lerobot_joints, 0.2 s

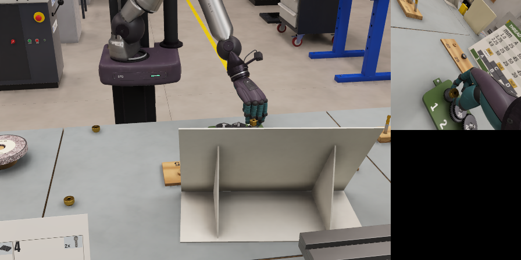R joints -71 38 -24 110 -27 0 52, 400 388 57, 0 0 -100, 85 52 0, 5, tips 4 32 124, 22 60 125, 7 45 69, -10 41 63, -22 41 56. Torso joints 715. Base. Camera 1657 86 699, -88 8 -47, 9 100 0
{"j1.pos": -70.5, "j2.pos": 38.0, "j3.pos": -23.6, "j4.pos": 110.1, "j5.pos": -27.3, "j6.pos": -0.1, "j7.pos": 51.7, "grip.pos": 6, "thumb_x.pos": 3.9, "thumb_y.pos": 32.0, "thumb_z.pos": 123.8, "index_x.pos": 21.9, "index_y.pos": 60.0, "index_z.pos": 125.1, "middle_x.pos": 6.8, "middle_y.pos": 45.0, "middle_z.pos": 69.3, "ring_x.pos": -9.8, "ring_y.pos": 41.0, "ring_z.pos": 62.6, "little_x.pos": -21.9, "little_y.pos": 40.7, "little_z.pos": 55.7, "t1.pos": 715.0, "forward.pos": 0.0, "left.pos": 0.0, "turn_left.pos": 0.0}

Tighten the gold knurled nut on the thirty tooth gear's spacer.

{"j1.pos": -70.6, "j2.pos": 37.9, "j3.pos": -23.8, "j4.pos": 110.1, "j5.pos": -27.2, "j6.pos": 0.2, "j7.pos": 51.8, "grip.pos": 0, "thumb_x.pos": 18.9, "thumb_y.pos": 46.0, "thumb_z.pos": 119.8, "index_x.pos": 18.0, "index_y.pos": 46.9, "index_z.pos": 120.4, "middle_x.pos": 6.8, "middle_y.pos": 45.0, "middle_z.pos": 68.4, "ring_x.pos": -9.8, "ring_y.pos": 41.0, "ring_z.pos": 62.7, "little_x.pos": -21.8, "little_y.pos": 40.7, "little_z.pos": 55.7, "t1.pos": 715.1, "forward.pos": 0.0, "left.pos": 0.0, "turn_left.pos": 0.0}
